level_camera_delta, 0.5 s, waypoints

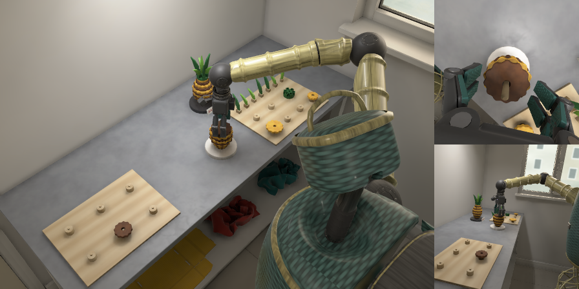R 10 1092 1118, 0 100 -4, 17 4 98, 93. Base. Camera 1997, 0 73 68, 100 1 0

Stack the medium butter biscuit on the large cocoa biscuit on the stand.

R559474523500500500500 B500500500
